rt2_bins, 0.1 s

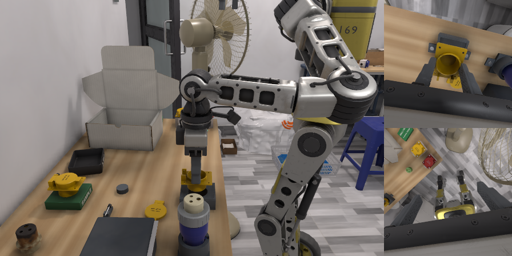R 340 -30 434, 0 0 -100, 0 -100 0, 110. L 178 521 80, 0 0 -100, -45 89 0, 47. Base. Camera -103 1046 449, 45 -80 -39, -87 -48 0

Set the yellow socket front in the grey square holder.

0 128 128 128 128 128 128 0 128 128 128 128 128 129 159 128 128 128
